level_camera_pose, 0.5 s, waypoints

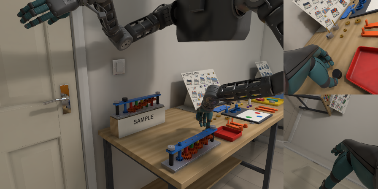R -322 -84 663, -87 44 21, -16 15 -97, 96, tips 15 -12 123, 21 106 124, 4 106 125, -13 107 122. L 325 410 973, 0 100 0, 7 0 -100, 38, tips 15 -20 124, 24 -73 126, 6 -74 125, -10 -40 66. Base. Camera 451, 0 23 97, 100 2 0
R419479416413544521484515403096t500500500i500500500m500500500r500500500 L581602493500600500507500400038t500500500i500500500m500500500r500500500 B500500500

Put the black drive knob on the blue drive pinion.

R420479416 L582609493500600500507500400039r500500499
